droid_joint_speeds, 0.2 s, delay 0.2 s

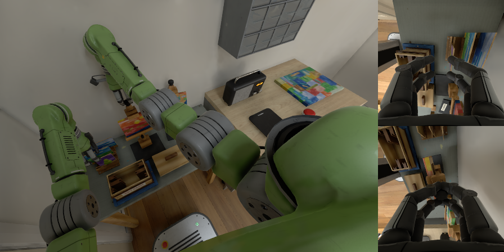R joints -17 75 -7 46 109 162 132, 665 -19 316, -7 0 -100, 99 -11 -7, 0, tips 19 -4 145, 18 5 145, -18 6 146, -18 -3 145. L joints 0 7 64 38 116 151 -61, 552 202 180, -9 1 -100, 99 4 -9, 26, tips 19 20 146, 18 -21 147, -18 -21 147, -18 21 146. Torso joints 749. Base. Camera 100 -33 807, 52 -28 -81, -47 -88 0

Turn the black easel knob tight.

[0.00, -0.01, 0.01, 0.00, -0.01, 0.01, -0.01, 1.00, 0.001, -0.004, 0.008, 0.000, 0.007, 0.010, 0.000, 0.008, 0.012, 0.000, -0.009, 0.012, 0.00, 0.00, 0.00, 0.00, 0.00, 0.00, 0.00, 0.80, 0.000, 0.000, 0.000, 0.000, 0.000, 0.000, 0.000, 0.000, 0.000, 0.000, 0.000, 0.000, 0.000, 0.000, 0.000, 0.00]
